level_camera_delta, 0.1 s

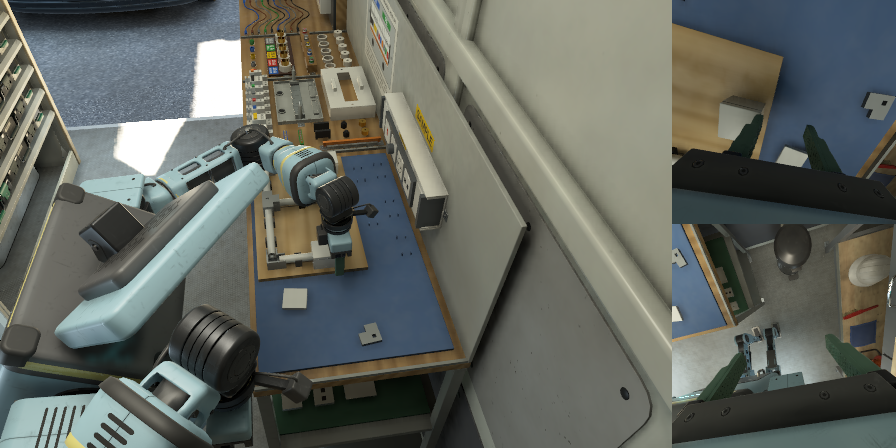R -123 670 267, 0 100 0, 13 0 -99, 110. L 8 918 764, 0 100 0, 18 0 -98, 57. Base. Camera 1009, 0 72 69, 100 -1 0

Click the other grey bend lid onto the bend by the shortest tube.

R500500500500500500500 L527500452500497500500 B500500500
